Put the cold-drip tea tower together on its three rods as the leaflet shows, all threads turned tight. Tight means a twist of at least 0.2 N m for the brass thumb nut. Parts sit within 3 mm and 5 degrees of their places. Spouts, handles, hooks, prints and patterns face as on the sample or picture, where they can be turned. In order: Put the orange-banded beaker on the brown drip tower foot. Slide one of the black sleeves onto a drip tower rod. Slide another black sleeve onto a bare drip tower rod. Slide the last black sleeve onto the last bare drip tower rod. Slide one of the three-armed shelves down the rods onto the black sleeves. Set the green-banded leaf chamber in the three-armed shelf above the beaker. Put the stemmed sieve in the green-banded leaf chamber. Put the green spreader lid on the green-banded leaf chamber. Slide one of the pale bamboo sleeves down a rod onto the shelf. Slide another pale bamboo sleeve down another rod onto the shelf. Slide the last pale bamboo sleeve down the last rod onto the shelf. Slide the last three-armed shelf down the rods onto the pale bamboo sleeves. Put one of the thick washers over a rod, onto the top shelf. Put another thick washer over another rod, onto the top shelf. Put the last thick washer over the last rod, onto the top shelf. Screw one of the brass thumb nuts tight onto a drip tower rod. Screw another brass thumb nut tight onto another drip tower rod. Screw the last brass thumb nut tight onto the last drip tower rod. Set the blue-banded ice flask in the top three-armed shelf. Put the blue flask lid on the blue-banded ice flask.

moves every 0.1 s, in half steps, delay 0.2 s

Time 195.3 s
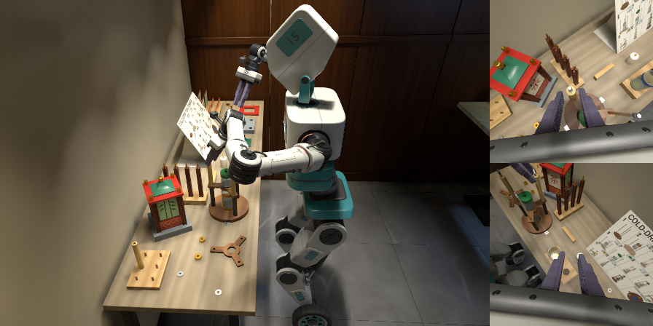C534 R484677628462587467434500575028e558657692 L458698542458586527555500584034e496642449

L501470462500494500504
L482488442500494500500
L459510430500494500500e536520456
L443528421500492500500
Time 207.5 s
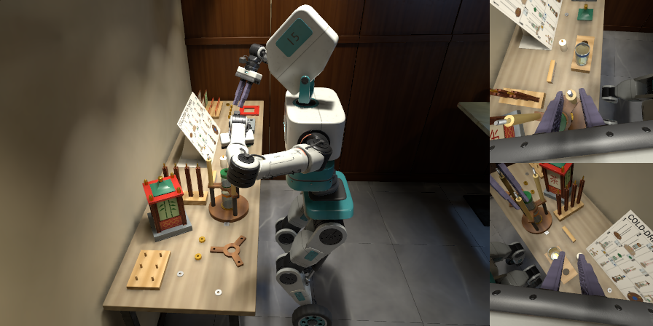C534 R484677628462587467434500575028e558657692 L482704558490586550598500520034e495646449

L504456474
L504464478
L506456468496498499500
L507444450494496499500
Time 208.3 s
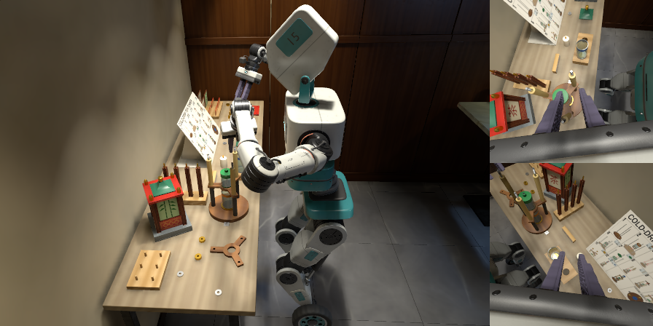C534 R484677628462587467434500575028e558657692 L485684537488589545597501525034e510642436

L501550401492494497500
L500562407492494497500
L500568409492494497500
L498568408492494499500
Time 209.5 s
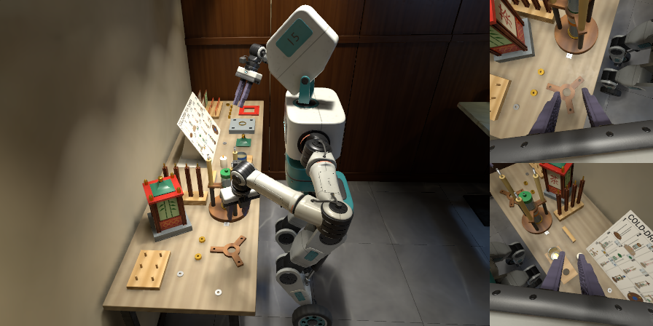C534 R484677628462587467434500575028e558658692 L485724477488594531593500538046e558665417

L499598459492492497500e502506502
L499596471492494499500
L499582484494496499500
L499562494496496499500
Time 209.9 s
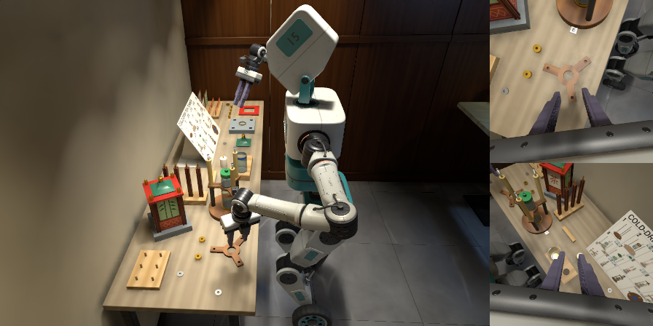C534 R484677628462587467434500575028e558657692 L485745467488596525591500542046e559665417

L500534498
L500512500
hold
hold
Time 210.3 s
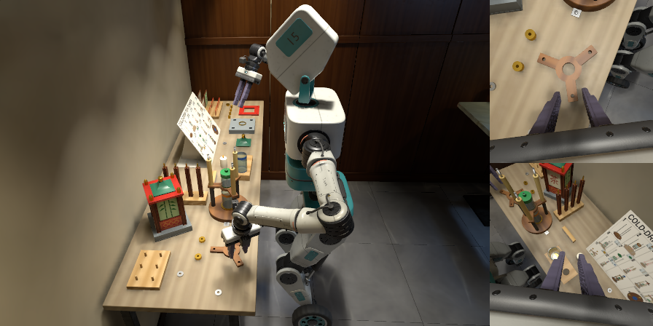C534 R484677628462587467434500575028e558657692 L485754466488597523590500544046e556665417

L499516504
L496534510
L494546511
L494548511
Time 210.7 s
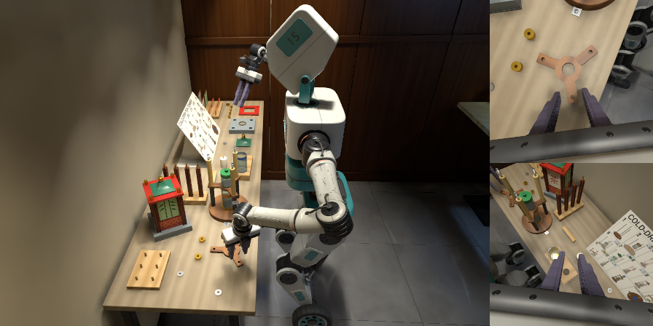C534 R484677628462587467434500575028e558657692 L485758467488597523590500544046e554665417

L497536508
L497518506500498500500
hold
hold
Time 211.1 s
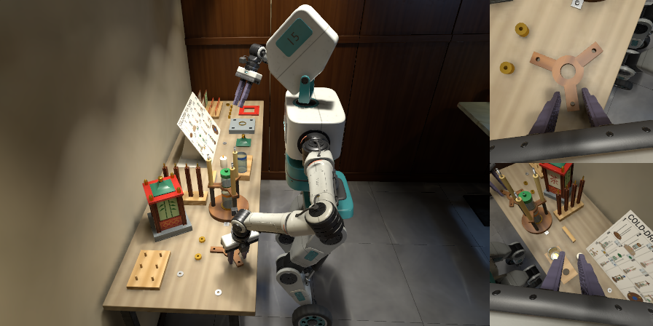C534 R484677628462587467434500575028e558657692 L484765469488597523590500544046e548666417

hold
L500500500500500500463
hold
hold
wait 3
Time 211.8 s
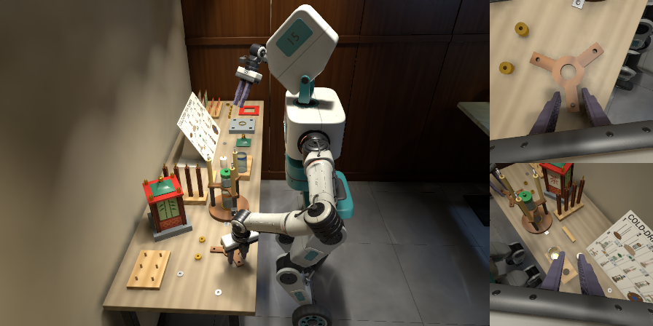C534 R484677628462587467434500575028e558657692 L484765469488597523589500545026e548666417

hold
hold
L502480500
L502458500
L500432500
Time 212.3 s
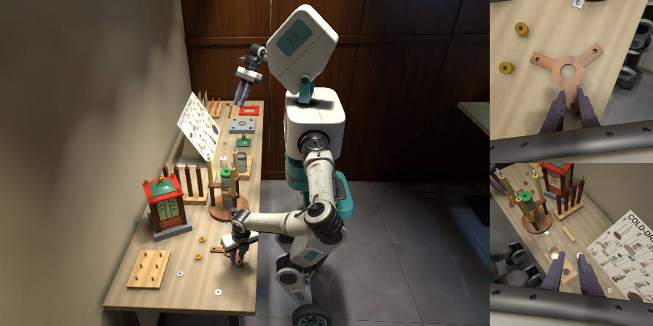C534 R484677628462587467434500575028e558657692 L484764469488597523589500545025e549666417

L498410500
L500400500
L500398500
L500396500e512504502
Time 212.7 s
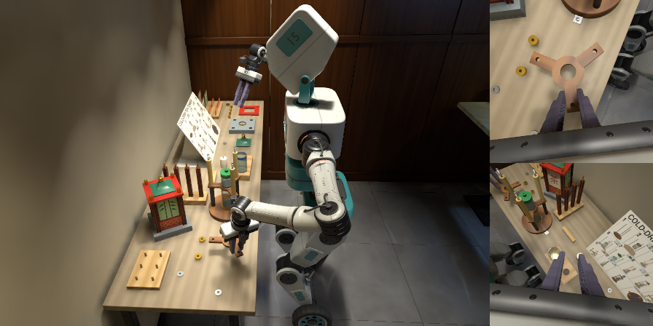C534 R484677628462587467434500575028e558657692 L484746469488597523589501545025e556665417

L500396502e502506502
L499396504e492502501
L499396506e480496501
L499398516
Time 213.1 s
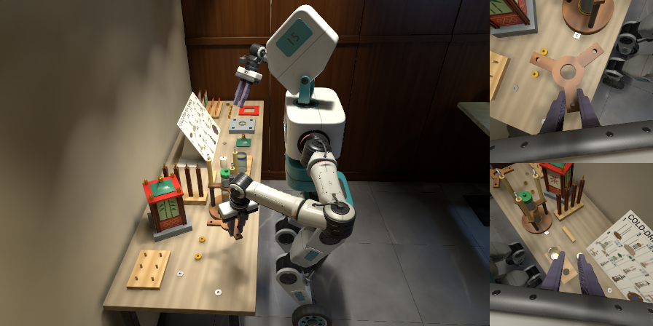C534 R484677628462587467434500575028e558657692 L484723469488597523589501545025e557665417

L497400528
L495406542
L494414556
L494426570
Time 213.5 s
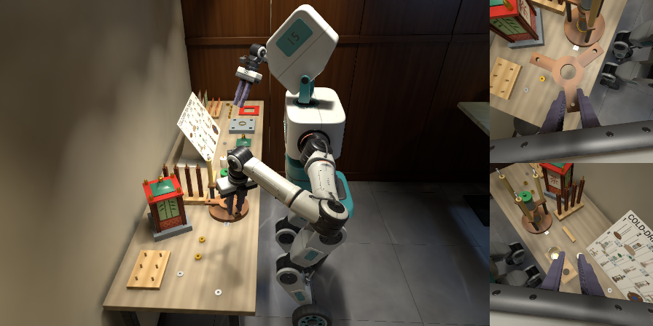C534 R484677628462587467434500575028e558657692 L483701475488597523589500545025e548662417

L492438582
L492450590
L491462596
L491470600e423450543
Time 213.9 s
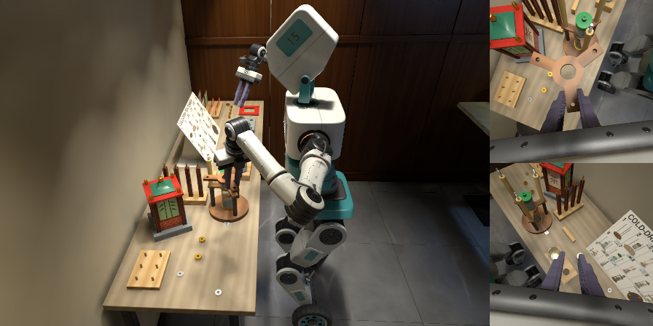C534 R484677628462587467434500575028e558657692 L482687492489597522589500545025e530653422

L490474602e428448550
L493476600e431450557
L493476600e434454564
L492478592
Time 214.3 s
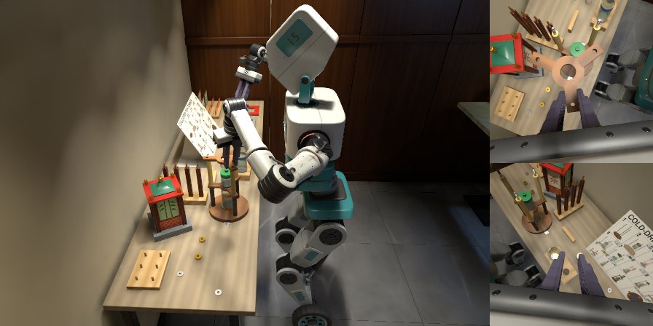C534 R484677628462587467434500575028e558657692 L480681514489597522589500545025e513641433

L492484578
L495500552
L497516528
L498514510
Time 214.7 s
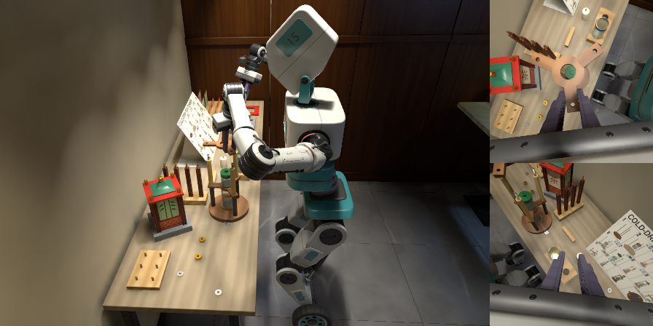C534 R484677628462587467434500575028e558657692 L479678531489597522589500545025e503635446

L500506502
hold
L500500500
hold
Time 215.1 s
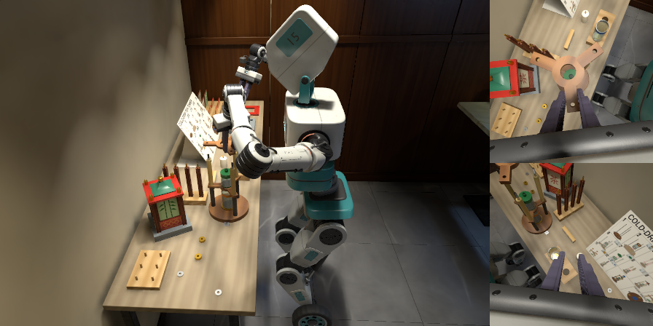C534 R484677628462587467434500575028e558657692 L478680532488597523589500545025e502635446

hold
L500512500
L502524498500498500500
L502530498
L500530500
L500528500
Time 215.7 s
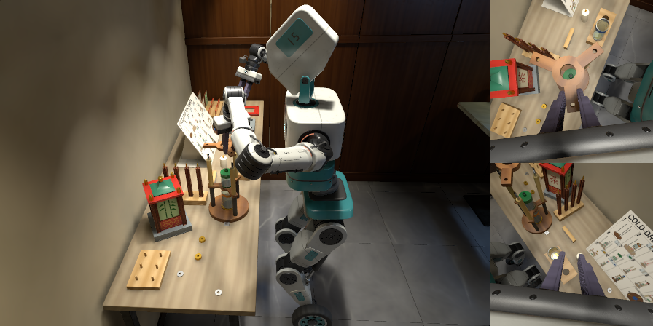C534 R484677628462587467434500575028e558657692 L478683532488597523589500545025e502637445

L500522500
L500518500
L500516500
L500516500
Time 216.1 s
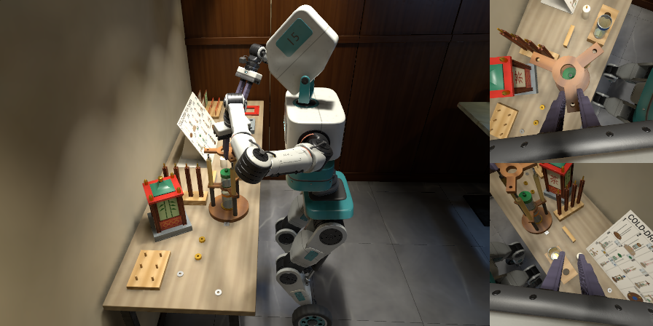C534 R484677628462587467434500575028e558657692 L479689532488597523589500545025e501639445

L500514500
L500510500
hold
hold
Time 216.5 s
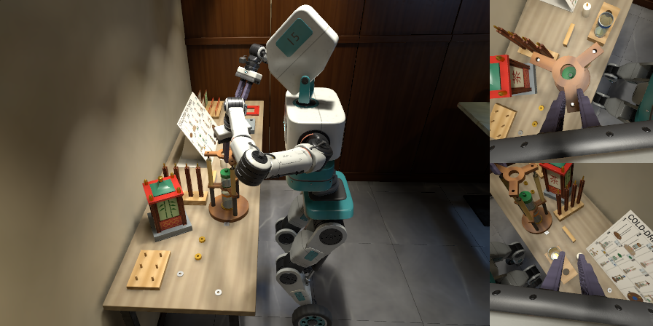C534 R484677628462587467434500575028e558657692 L478692532488597523589500546025e501641444

L500498500
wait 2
L500514500e503500496
L500528500
L500528500
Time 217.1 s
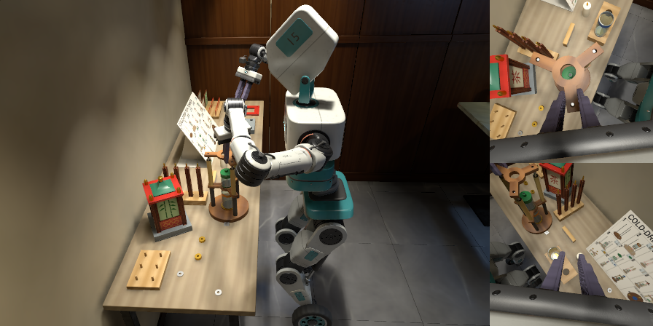C534 R484677628462587467434500575028e558657692 L478693532488597523589500545025e501641444

L500520500
hold
hold
hold
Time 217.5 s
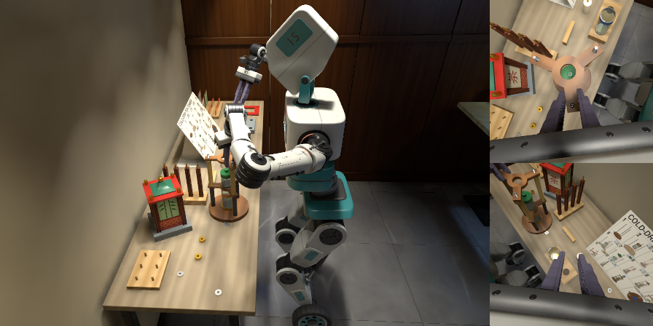C534 R484677628462587467434500575028e558657692 L478698532488597523589500545025e501642444

L500500500500500500515
hold
hold
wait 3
L500492498
